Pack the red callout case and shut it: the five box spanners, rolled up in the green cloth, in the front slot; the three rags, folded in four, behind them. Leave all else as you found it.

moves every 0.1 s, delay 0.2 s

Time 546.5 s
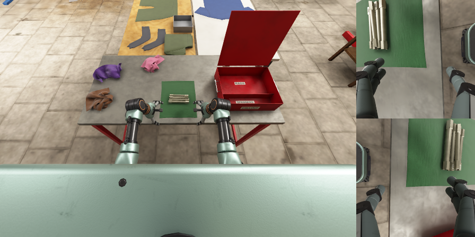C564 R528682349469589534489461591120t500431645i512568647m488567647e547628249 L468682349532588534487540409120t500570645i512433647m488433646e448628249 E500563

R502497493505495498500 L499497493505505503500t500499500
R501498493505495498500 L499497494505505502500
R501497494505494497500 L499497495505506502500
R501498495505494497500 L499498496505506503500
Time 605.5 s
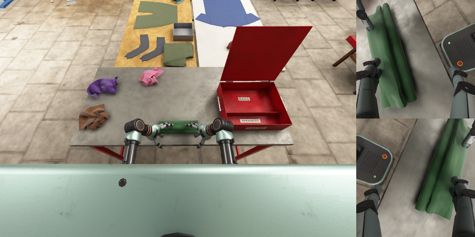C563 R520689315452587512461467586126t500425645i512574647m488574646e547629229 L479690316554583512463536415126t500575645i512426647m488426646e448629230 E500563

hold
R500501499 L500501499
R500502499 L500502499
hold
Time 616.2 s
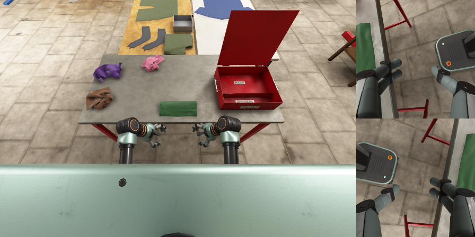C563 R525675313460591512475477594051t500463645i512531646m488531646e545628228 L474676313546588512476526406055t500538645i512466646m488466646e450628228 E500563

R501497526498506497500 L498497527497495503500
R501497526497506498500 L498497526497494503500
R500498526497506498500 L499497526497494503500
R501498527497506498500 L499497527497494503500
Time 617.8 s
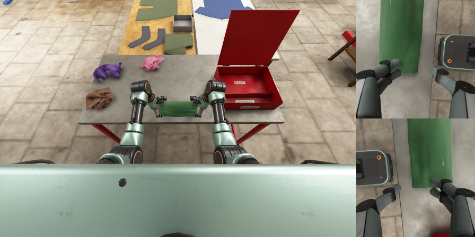C564 R525678353475597507503493600055t500463646i512536647m488536646e543621270 L472678353528596506501506400055t500537645i512464646m488464646e451621271 E500563

R500503501 L500503502
L501500499500500501500
L500499498
L500499499
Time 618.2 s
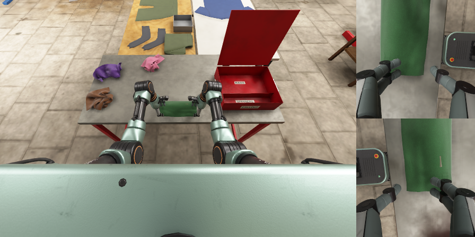C564 R524681355476597507502493600055t500463646i512536647m488536646e543620271 L473681356526596507501507400055t500537645i512464646m488464646e452620272 E500563

hold
hold
R500501499 L500501499
R500503499 L500503499
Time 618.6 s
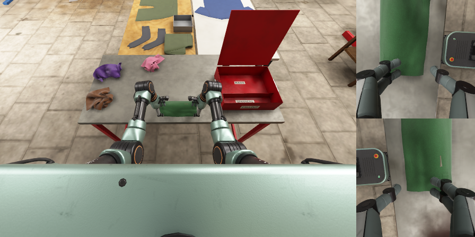C564 R524681355476597507502493600055t500463646i512536647m488536646e543620271 L473682356525597506501506400055t500537645i512464646m488464646e452620272 E500563

R500506499 L500505499501500501500
R500507499500500499500 L500507499
R500507499501500499500 L500508498
R500508499 L500508499500500501500
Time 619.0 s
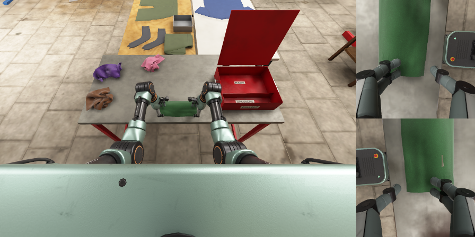C564 R525684355477597507502493600055t500463646i512536647m488536646e543620272 L473684356525597507501507400055t500537645i512464646m488464646e452620272 E500563

R500508499 L500508499501500501500
R500508499 L500508499501500501500
R500507499 L500507499
R500505499 L500505499
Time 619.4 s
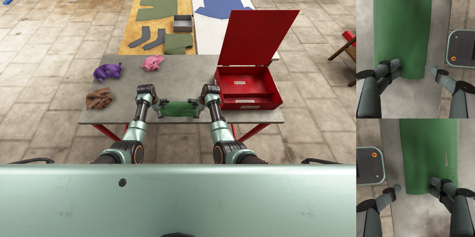C564 R524688355477597508502492600055t500463646i512536647m488536646e544620272 L473688356523597508501508400055t500537645i512464646m488464646e452620272 E500563

R500504499 L500504499
R500503499 L500502499501500501500
L500501499
hold
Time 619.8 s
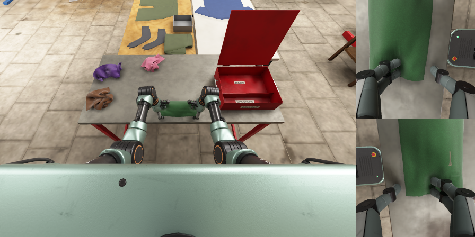C564 R524690355477597508502492600055t500463646i512536647m488536646e544620272 L473690356523597508501508400055t500537645i512464646m488464646e452620272 E500563

L500499499
Rm500501501
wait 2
L500499498
hold
Li500499501
hold
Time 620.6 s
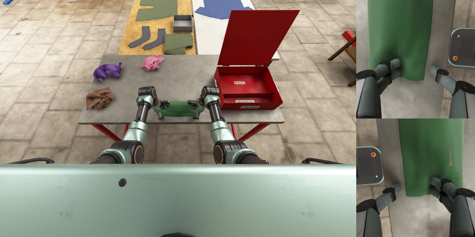C564 R524690356477597508502492600055t500463646i512536647m488536647e544620272 L473690356522597509501509400055t500537645i512464646m488464646e452620272 E500563

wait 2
R500500499501501500500t500502500i500498500m500498500 L500499499500499499500t500498500i500502499m500502500
R500500500501501501500t500507499i500495499m500494499 L500499499500499498500t500492500i500506499m500506500
R500500500501500501500t500516497i500488498m500488498 L500499500t500499500i500502499m500501500
R500499500501500501500t500518495i500486497m500486497 L500499500501500499500t500492499i500508499m500507499
R500499500t500520494i500483496m500483496 L500499500502500500500t500498500i500503500m500503500
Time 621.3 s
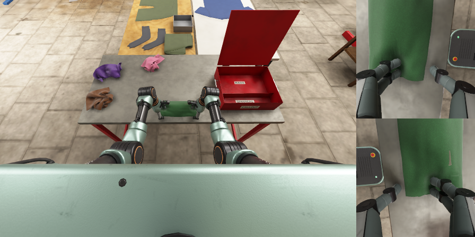C564 R524690356477597509503491600048t500467645i512533646m488533646e544620272 L473690356524597509502509400049t500533645i512467646m488467647e452620272 E500563

R500499500501500500500t500511497i500489498m500489498 Lt500496500m500503500
R500499499502500500500t500489505i500506503m500506503 L500499499501500500500t500488498i500508499m500509499
R500499499t500487506i500507504m500507504 L500499500501500500500t500496500i500504500m500504500
R500499499501501500500t500490504i500506503 L499499500501500500500i500504501m500504501
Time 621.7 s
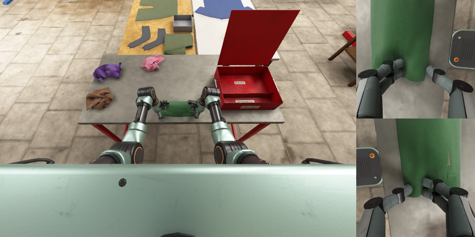C564 R524691356476597510503490599013t500487640i512517643m488517643e544621271 L473690356524596510502510401041t500529645i512470646m488470646e452621271 E500563

R500499500501501500500t500499501i500501501m500501501 L500499500501499500500t500495500i500504500m500504500
R499500500501500500500t500505499i500497499m500497499 L500499500502499500500t500485495i500511497m500512497
R499500500502500500500t500509497i500493498m500494498 Lt500476491i500518494m500519494
Rt500500501i500499500m500500501 Lt500484494i500513496m500514496
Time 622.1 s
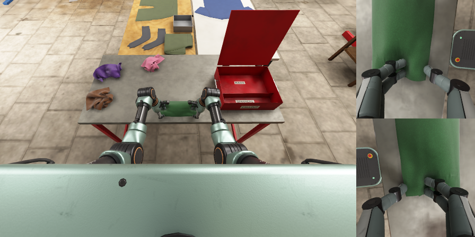C564 R525690356476596512504488599031t500475646i512524647m488523647e544621271 L473690357524596512503512401027t500521644i512476646m488476646e452621271 E500563

Rt500497501m500502501 Lt500496500i500505500m500505499
Rm500503501 L500499499t500504504i500499502m500499502
R500499499t500501500i500499500m500499500 Lt500505504i500498502m500498502
Rt500505499i500496499m500496499 L500499500t500509504i500495502m500496502
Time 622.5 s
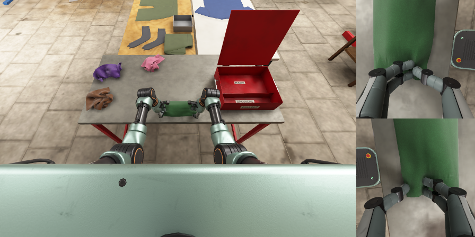C564 R524690357476596514504487599026t500479645i512522646m488521646e544621270 L473690357524596513503513401000t500505639i512489643m488490643e452621270 E500563

R500499500t500509497i500493498m500493498 Lt500512504i500493503m500493503
Rt500506498i500495499m500495499 Lt500512503i500492502m500492502
Rt500502500i500498500
Rt500499501m500500501
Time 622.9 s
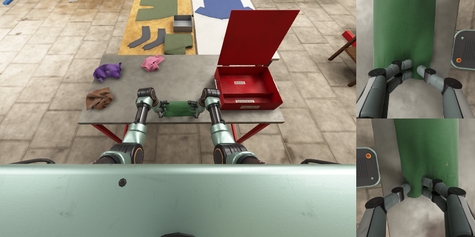C564 R524690357476596514504487599015t500484643i512517645m488517645e544621270 L473690357524596513503513401014t500516644i512484646m488484646e452621271 E500563

hold
hold
Lt500497499i500501500m500502500
R501499500t500498501m500501500 Lt500491497i500506498m500507498
Rt500497502i500501501 L500499500t500485494i500511496m500511496
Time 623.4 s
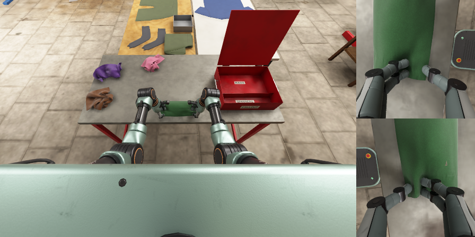C564 R524690357476596514504487599015t500484644i512517646m488516646e544621270 L473690357524596513503513401023t500521645i512480646m488481646e452621271 E500563

Rt500497501m500502501 Lt500486494i500511496m500511496
Lt500493498i500506499m500506499
Lt500500502i500501501m500501501
Lt500504503i500498502m500498502
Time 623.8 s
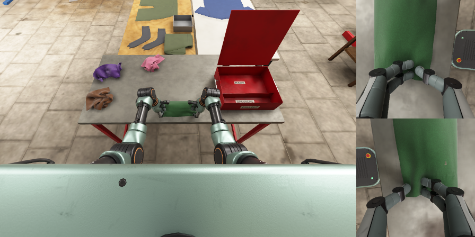C564 R525690357476596514504487599019t500481645i512518647m488517646e544621270 L473690357524596513503513401000t500506640i512491643m488491643e452621271 E500563

Rm500501500 Lt500504503i500498502
Lt500504502
Ri500499500m500500501 Lt500503502i500498501m500498501
R499500499499500500500t500504500i500495500m500496500 Lt500496499i500504499m500504499
R499500499498500500500m500495500 L500500499498501500500t500487494i500510496m500510496
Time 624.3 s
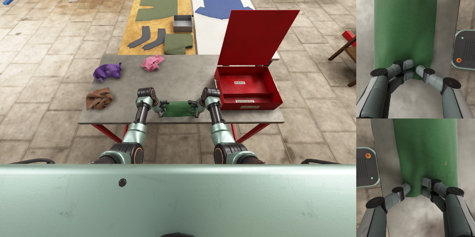C564 R525690357476596514504487599019t500481645i512518647m488518646e544621270 L473690357524596513503513401004t500510643i512489645m488490645e452621271 E500563

R500501499498499500500t500504500i500495500m500495500 Lt500480489i500516493m500516493
Rt500504500i500495500m500495500 Lt500484491i500513494m500514494
Rt500504500i500495500m500495500 Lt500488494i500511496
R500500497t500504500i500494500m500495500 Lm500511495
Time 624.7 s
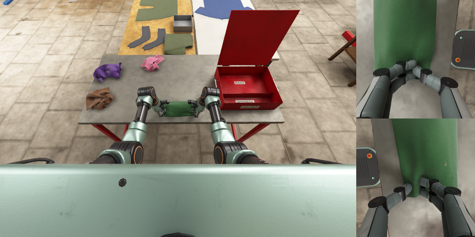C564 R524690357476596512503489599011t500485645i512513647m488513646e544620272 L473690357524596511502511401000t500501639i512496642m488496643e452620272 E500563

Rt500505500i500494500m500495500 Lm500512495
Rt500505500i500494499m500495500 Lt500488493i500511495
Rt500505500i500493499m500495500 Li500512495
Rt500506500i500493499m500494500 Lt500487493
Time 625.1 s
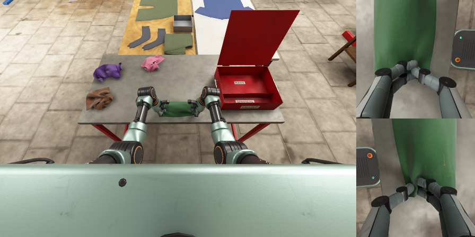C564 R524690357476596512503488599002t500490646i512508647m488509647e544621272 L473690357524596511502511401000t500500640i512496643m488497643e452620272 E500563

Rt500506499i500493499m500499499 Lm500512494
Rt500505498i500496498m500497499 Lt500509505i500495503m500494503
Rt500515493i500488494m500488495 Lt500505505i500500503m500499503
Rt500523487i500481490m500481492 Lt500503504
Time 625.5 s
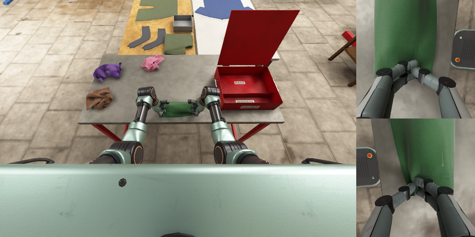C564 R524690357476596512503488599000t500492647i512506648m488508647e544621272 L473690357524596511502511401000t500500641i512497644m488497644e452620272 E500563

Rt500527483i500477487m500478489 Lt500499502i500504501m500502502
Ri500477488 Lt500497501i500505500m500503501
Rt500526484 Lt500499500i500503499m500501500
Lt500488494i500511495m500509496
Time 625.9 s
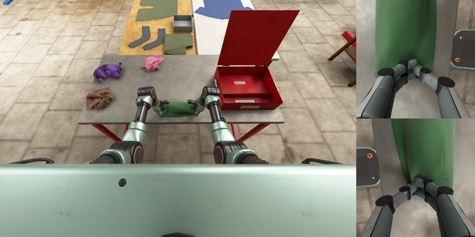C564 R524690357476596512503489599000t500493646i512505647m488506647e544620272 L473690357524596511502511401000t500504645i512496648m488496647e452620272 E500563

Lt500479488i500519490m500516492
Lt500475484i500522488m500520489
Lt500477485
hold
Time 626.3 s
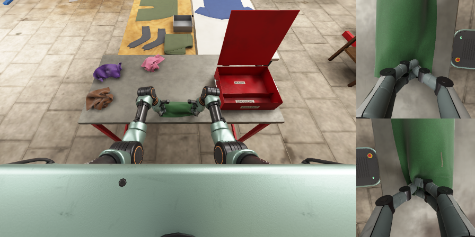C564 R524690357476596512503489599000t500493646i512505647m488506647e544620272 L473690357524596511502511401000t500501644i512499647m488498646e452620272 E500563

Lt500479486i500519489
hold
hold
Lm500518490
hold
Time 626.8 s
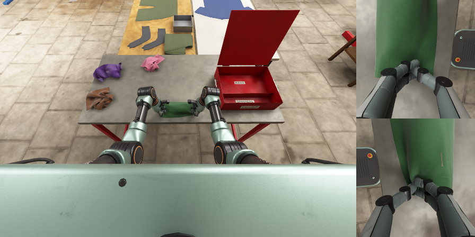C564 R524690357476596512503489599000t500493646i512505647m488506647e544620272 L473690357524596511502511401000t500500644i512500647m488498646e452620272 E500563

hold
hold
hold
hold
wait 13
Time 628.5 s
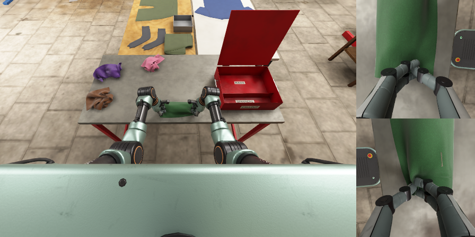C564 R524690357476596512503489599000t500493646i512505647m488506647e544620272 L473690357524596511502511401000t500500644i512500647m488498646e452620272 E500563

hold
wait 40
L500499498500500499500t500482489i500516491m500516492
L500498498500500498500t500506504i500492503m500491504
L500496499t500548509i500458507m500455507
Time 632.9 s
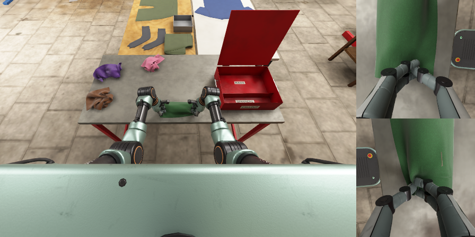C564 R524690357476596512503489599000t500493646i512505647m488506647e544620272 L473690357524596511502511401000t500500644i512500647m488498646e452621272 E500563

L500495499t500569502i500437502m500440503
L501495499t500561497m500436495
L501496498t500542490i500459492m500456490
L500494500500500499500i500479494m500481494
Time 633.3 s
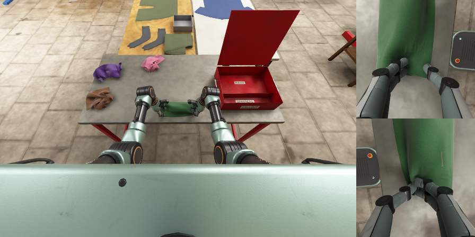C564 R524690357476596512503489599000t500493646i512504647m488506647e544621272 L473688357526596511502511401079t500550652i512454654m488453653e451621272 E500563

L500495500t500506497i500490496m500496498
L500496500500500499500t500500501i500497499m500502501
L500496499
L500496499t500498501
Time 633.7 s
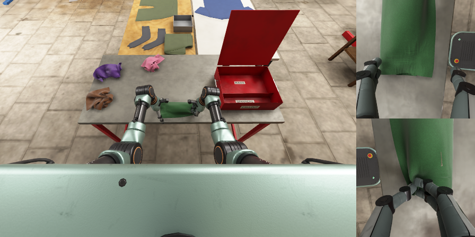C564 R524690357476596512503489599000t500493646i512504647m488506647e544621272 L473687357527596511502511401126t500577644i512427647m488425646e451621272 E500563

hold
hold
L500498500
L500498501
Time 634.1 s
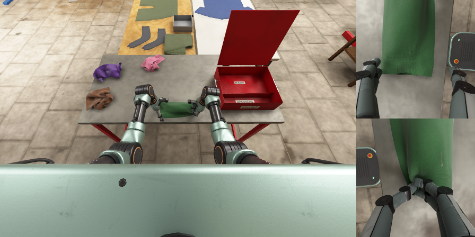C564 R524690357476596512503489599000t500493646i512504647m488506647e544620272 L473686357527596511502511401126t500575646i512426647m488426647e451621271 E500563

hold
L500499501500500501500
L500498501
L500498501
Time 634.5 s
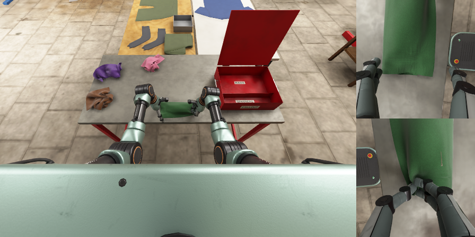C564 R524690357476596512503489599000t500493646i512504647m488506647e544620272 L473686358527596511502511401126t500575646i512426647m488426647e451621272 E500563

L500499501500500501500
L500499502
L501498503500500502500
L500498503
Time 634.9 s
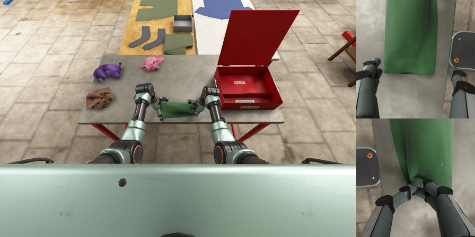C564 R524690357476596512503489599000t500493646i512504647m488506647e544621272 L473686359526596511502511401126t500575646i512426647m488426647e451620273 E500563

L500499503500500501500
L499499503500500501500
L500498504500500502500
L500498504500500503500
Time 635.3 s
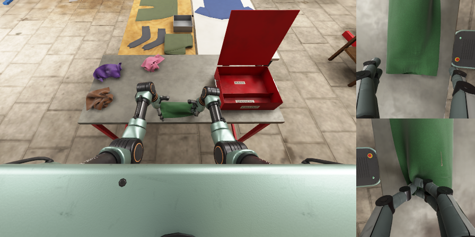C564 R524690357476596512503489599000t500493646i512504647m488506647e544621272 L473685360524597511502511401126t500575646i512426647m488426647e452619275 E500563

L501499504500500503500
L501499504
L500498504500501501500
L499499504
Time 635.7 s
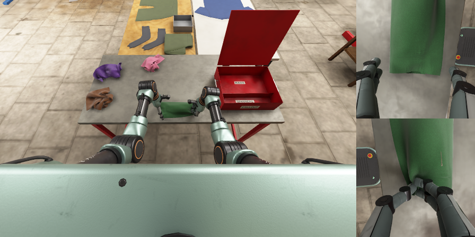C564 R524690357476596512503489599000t500493646i512504647m488506647e544621272 L473685363520597511501511401126t500575646i512426647m488426647e453617278 E500563

L500499504500500501500
L500499505
L500498506
L499499505500500501500
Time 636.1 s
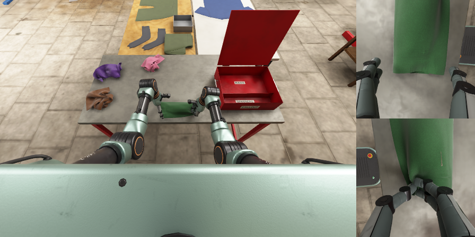C564 R524690357476596512503489599000t500493646i512504647m488506647e544621272 L473685365519598510501510401126t500575646i512426647m488426647e453616281 E500563

L500499505
L500499505
L500499504
L500499503500500501500
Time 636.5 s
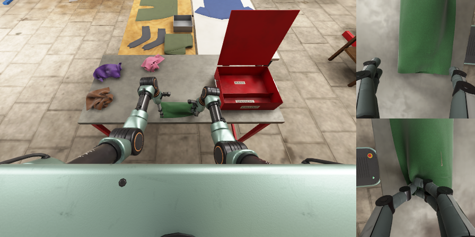C564 R524690357476596512503489599000t500493646i512504647m488506647e544621272 L473685368518598510500510401126t500575646i512426647m488426647e452613284 E500563

L500499502
L500501500
L500503499
L500506499
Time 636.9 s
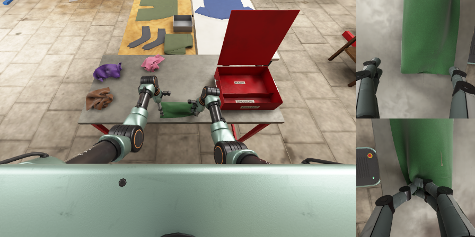C564 R524690357476596512503489599000t500493646i512504647m488506647e544621272 L472685369517598510500510401126t500575646i512426647m488426647e452612285 E500563

L500507499
L500507499
L500507499
L500505499
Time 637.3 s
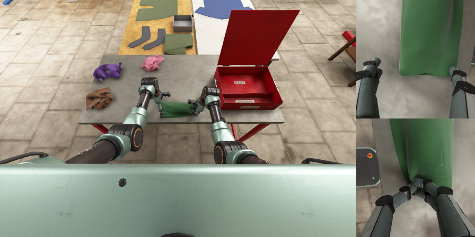C564 R524690357476596512503489599000t500493646i512504647m488506647e544621272 L473689369517598510500510401126t500575646i512426647m488426647e452612286 E500563

L500503499
hold
hold
hold
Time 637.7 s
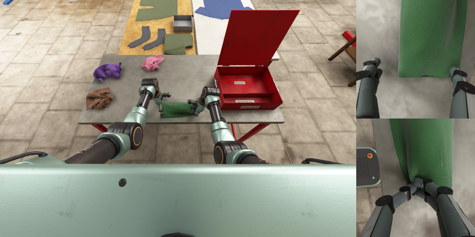C564 R524690357476596512503489599000t500493646i512504647m488506647e544621272 L472690369517598510500510400126t500576645i512426647m488426647e452611288 E500563

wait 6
L500501499
L500501501
L500501503502500500500
L501500504t500498501
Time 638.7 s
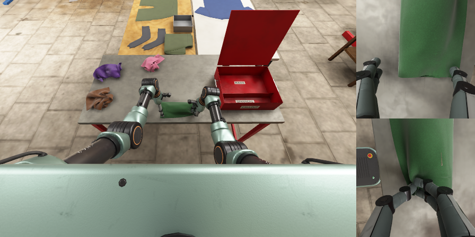C564 R524690357476596512503489599000t500493646i512504647m488506647e544621272 L473690370517598509500509400126t500576645i512426647m488426647e452610288 E500563

L501500505502500500500
L501500506502500500500t500496502
L501500505502500500500
L501500505502500500500t500496502
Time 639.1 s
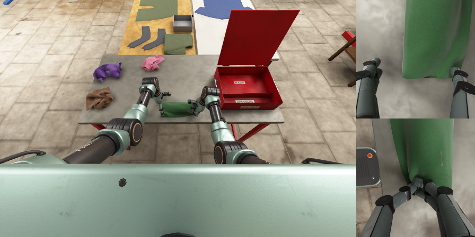C564 R524690357476596512503489599000t500493646i512504647m488506647e544621272 L473690372517598511500511401126t500577645i512426647m488426647e451608291 E500563

L501500505t500495502
L501501505502500500500
L501501505
L501500504502500500500t500495502
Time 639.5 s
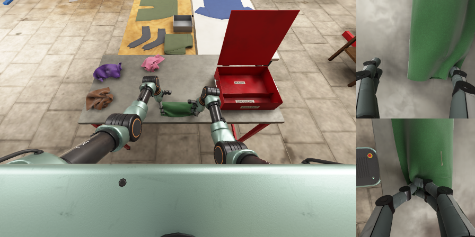C564 R524690357476596512503489599000t500493646i512504647m488506647e544621272 L473690375517598512500512401126t500576645i512426647m488426647e451605294 E500563

L501501503
L501501502
hold
hold
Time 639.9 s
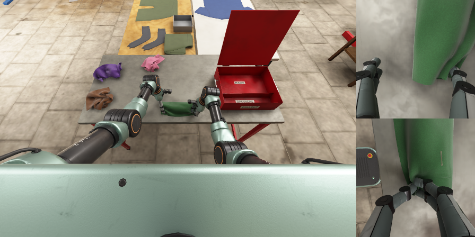C564 R524690357476596512503489599000t500493646i512504647m488506647e544621272 L474689377517598512500512401126t500575645i512426647m488426647e451602296 E500563

hold
L500500498503499500500t500495501i500503500m500503500
L500500496504499499500t500494502i500504501m500504501
L500500494504500499500t500497500i500503500m500502500
L500500494505500499500t500496502i500502501m500502501
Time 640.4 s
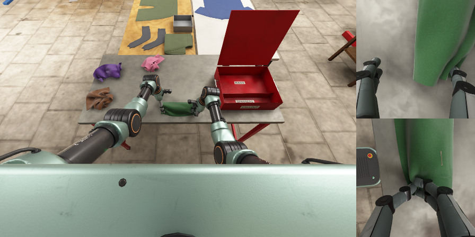C564 R524690357476596512503489599000t500493646i512504647m488506647e544621272 L473689376517598514501514401126t500574646i512428647m488428647e451605293 E500563

L501500494t500487504i500509503m500509503
L501501494504500499500t500496499i500503499m500503499
L500502494505500499500t500499498
L500502494505499499500t500496498i500502498m500502498
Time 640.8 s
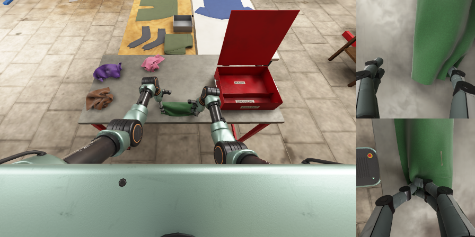C564 R524690357476596512503489599000t500493646i512504647m488506647e544621272 L474688375519597518501518402118t500568648i512434649m488434649e452611288 E500563

L500501494504499500500t500497500
L500501494504500500500t500496500i500504500m500504500
L500501494505500499500t500496500i500504500m500504500
L500501494505500499500t500493500i500504500m500504500
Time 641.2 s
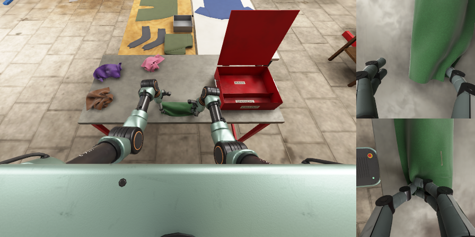C564 R524690357476596512503489599000t500493646i512504647m488506647e544620272 L473688373519595523502523403111t500565645i512437647m488437647e452615282 E500563

L500501494504500499500t500497500i500504500m500504500
L500501495504500499500t500494501i500504500m500504500
L500501495505500498500t500498501i500504500m500504500
L500501494505500497500t500494500i500504500m500504500
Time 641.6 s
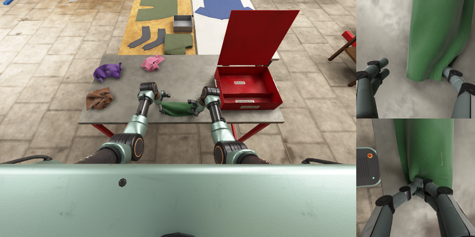C564 R524690357476596512503489599000t500493646i512504647m488506647e544620272 L473687372521594527502528404101t500560645i512441647m488441647e452618277 E500563

L500502494504499497500t500492500i500504500m500504500
L500502495504499497500t500491500i500504500m500504500
L500501496504499497500i500504500m500505500
L500501495504500496500t500497500i500508500m500508500
